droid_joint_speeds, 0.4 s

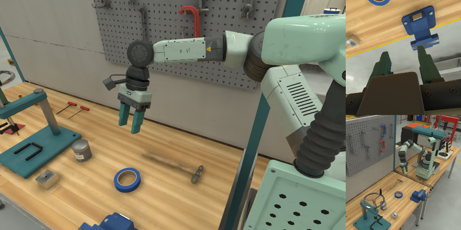R joints -35 58 79 82 141 -72 -58, 59 514 355, -35 10 -93, -22 -98 -2, 50. Camera -325 157 745, 73 38 -57, 46 -89 -1

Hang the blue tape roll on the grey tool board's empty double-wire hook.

[-0.14, 0.48, -0.17, -0.30, -0.12, 0.27, -0.15, 0.47]
